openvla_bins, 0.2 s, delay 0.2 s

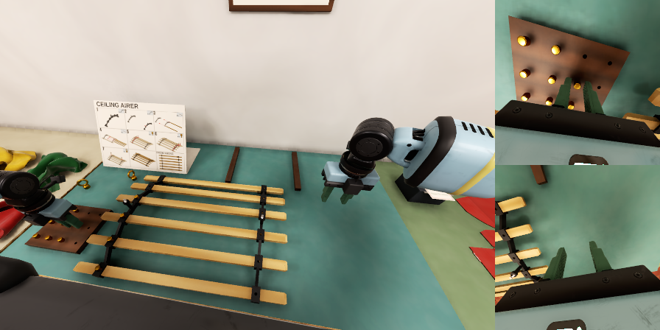R 254 97 483, 0 72 69, 99 9 -9, 44. L -585 198 554, 1 71 70, 99 7 -9, 24. Base. Head 8 44. Camera 563, 0 -72 -69

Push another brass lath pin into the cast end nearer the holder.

128 128 128 128 128 128 103 128 128 128 128 128 128 0 128 128 128 128 128
